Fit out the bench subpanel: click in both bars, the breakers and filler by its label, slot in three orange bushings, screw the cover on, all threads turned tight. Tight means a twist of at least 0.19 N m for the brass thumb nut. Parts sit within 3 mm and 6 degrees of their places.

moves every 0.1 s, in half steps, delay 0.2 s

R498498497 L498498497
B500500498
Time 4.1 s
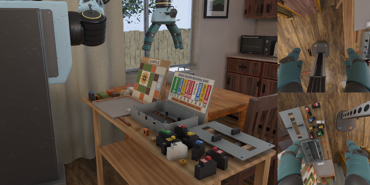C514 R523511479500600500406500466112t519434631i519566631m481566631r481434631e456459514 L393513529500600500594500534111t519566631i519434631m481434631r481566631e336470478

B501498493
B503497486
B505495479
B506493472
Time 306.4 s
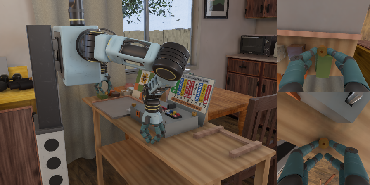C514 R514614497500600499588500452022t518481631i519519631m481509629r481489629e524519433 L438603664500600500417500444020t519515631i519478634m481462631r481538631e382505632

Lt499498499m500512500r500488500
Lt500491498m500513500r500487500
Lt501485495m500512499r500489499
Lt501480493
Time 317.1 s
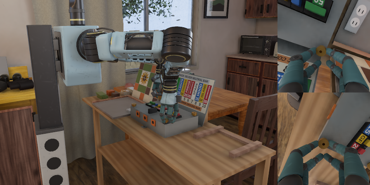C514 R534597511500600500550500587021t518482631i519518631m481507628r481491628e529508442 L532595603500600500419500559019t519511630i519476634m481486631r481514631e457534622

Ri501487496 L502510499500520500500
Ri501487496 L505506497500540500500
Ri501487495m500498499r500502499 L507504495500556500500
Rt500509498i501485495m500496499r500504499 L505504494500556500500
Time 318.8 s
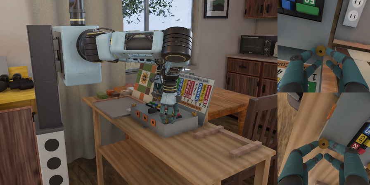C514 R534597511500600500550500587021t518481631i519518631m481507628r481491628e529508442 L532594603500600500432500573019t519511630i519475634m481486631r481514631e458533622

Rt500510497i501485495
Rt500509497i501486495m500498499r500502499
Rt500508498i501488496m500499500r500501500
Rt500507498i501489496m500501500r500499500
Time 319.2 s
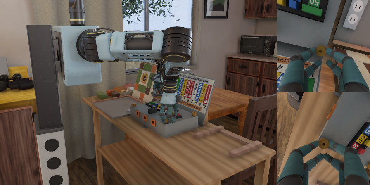C514 R534597511500600500550500587021t518482631i519518631m481507628r481492628e529508442 L532593603500600500429500570019t519511630i519475634m481486631r481514631e458533622

Rt500506498i501490497
Ri501491497m500502500r500498500
Rt500505499i501491498m500502501r500498501
Rt500507498i501489497m500499500r500501500
Rt500509498i501487496m500497499r500504499
Rt500509497i501487495
Rt500508497i501488496m500498499r500502499 L496500501500494500500
Rt500506498i501490497m500501500r500499500 L495504503500482500500
Ri501491498m500502501r500498501 L493510505500470500500
Ri501491497m500501500 L493512505500462500500
Rt500507498i501489496m500499500r500501500 L492514503500466500500
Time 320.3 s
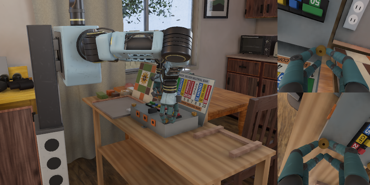C514 R534597511500600500550500587021t518482631i519518631m481507628r481492628e529508442 L532593603500600500427500568019t519511630i519475634m481486631r481514631e458533622

Ri501488496 L494514502
Ri501488496 L497512500500498500500
Ri501489496 L502510499500520500500
L505506497500540500500
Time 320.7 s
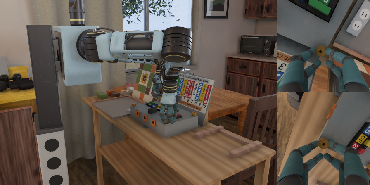C514 R534597511500600500550500587021t518482631i519518631m481507628r481492628e529508442 L531596603500600500416500554019t519511630i519475634m481486631r481514631e457534622

L507504495500556500500
Ri501490497r500500499 L507502495500556500500
hold
L500502497502520499500
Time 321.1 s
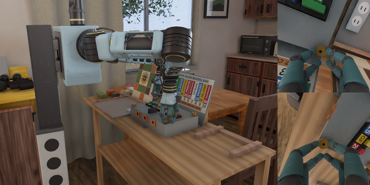C514 R534597511500600500550500587021t518482631i519518631m481507628r481492628e529508442 L532597603500600500429500570019t519511630i519475634m481486631r481514631e458534621

Ri501489497
Rt500508498i501487496m500498499r500502500
Ri501487496
Ri501487496
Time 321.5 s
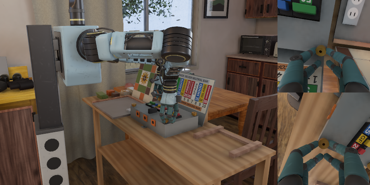C514 R534597511500600500550500587021t518482631i519519631m481507628r481491628e529508442 L533597603500600500438500578019t519511630i519475634m481486631r481514631e459534621

Ri501488496 L497498502500496500500
Rt500507498i501489497m500500499r500500499 L497490502500490500500
Rt500506498i501490497m500501500r500499500 L495482503500484500500
Rm500502501r500498501 L494474502500480500500
Ri501490497m500501500r500499500 L496476501500482500500
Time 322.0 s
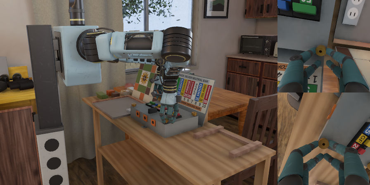C514 R534597511500600500550500587021t518482631i519519631m481507628r481492628e529508442 L533596603500600500436500577019t519511630i519475634m481486631r481514631e458534621

Rt500507498i501488497m500499500r500501500 L496484501500488500500
Rt500508498i501488496m500498499r500502499
Ri501487496m500497499r500503499
Ri501487496
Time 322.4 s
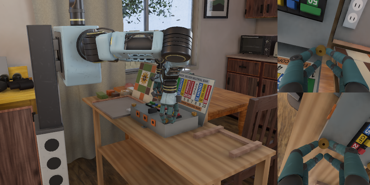C514 R534597511500600500550500587021t518482631i519518631m481507628r481491628e529508442 L532593603500600500429500571019t519511630i519475634m481486631r481514631e458533622

Ri501488496m500499500r500501500
Rt500507498i501489496r500499500
Rt500506498i501490497m500501500
Ri501491497m500502500r500498500
Rm500502501r500499501
Ri501490497m500500501
Rt500508498i501487496m500497499r500503499
Rt500509497m500496498r500504498
Rt500508498i501488496m500498499r500503499 L497500500500492500500
Rt500507498i501489497r500501500 L497506500500480500500
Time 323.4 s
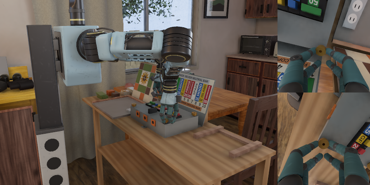C514 R534597511500600500550500587021t518482631i519518631m481507629r481491629e529508442 L532593603500600500429500570019t519511630i519475634m481486631r481514631e458533622

Rm500501500r500499500 L496510501500470500500
Ri501490497 L494512502500462500500
Rt500506498m500501500r500499500 L492512503500466500500
L494512502
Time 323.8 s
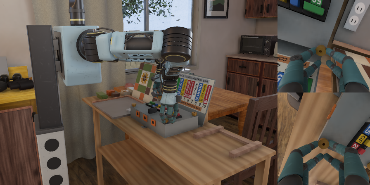C514 R534597511500600500550500587021t518482631i519518631m481507628r481492628e529508442 L532594603500600500423500564019t519511630i519475634m481486631r481514631e458533622

Rt501507498i500489496m500499500r500501500 L497512500500498500500
Rt501508498i500488496m500498500r500502500 L502512499500520500500
Ri500487495m500497499r500503499 L505508497500540500500
L508504494499556498500
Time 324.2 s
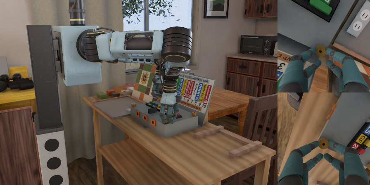C514 R534597511500600500550500587021t518482631i519518631m481507628r481491628e529508442 L532596603500600500416500554019t519511630i519475634m481486631r481514631e457534621

Ri501488497m500499500r500501500 L508502494499554498500
Rt500507498i501490497m500501500r500499500 L505502497502538499500
Rt500506498i501491497 L500502497502520499500
Ri501491497m500502500r500498500
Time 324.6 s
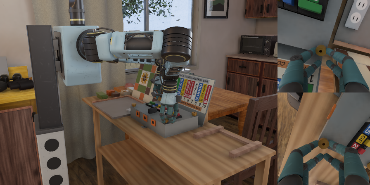C514 R534597511500600500550500587021t519482631i519518631m481506628r481492628e529508442 L533597603500600500433500574019t519511630i519476634m481486631r481514631e459534621

Rt500505499i501492498m500502501r500498501
Rt500506498i501490497m500500501r500500501
Rt500508498i501487496m500497499r500503499
Ri501487496 L498496501500496500500
